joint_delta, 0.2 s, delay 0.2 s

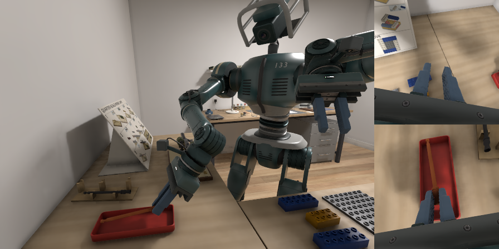R joints 74 -2 -89 50 -144 82 95, 652 -58 47, 52 -39 -76, -59 -81 1, 11. L joints 123 56 -113 137 -119 88 101, 441 242 250, 67 24 -70, 34 -94 0, 22. Torso joints 417. Base. Camera 869 247 345, -72 -65 -24, -66 75 -4

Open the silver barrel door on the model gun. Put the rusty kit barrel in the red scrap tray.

R490485459464518461517511 L499500499500499500501500 B500500500
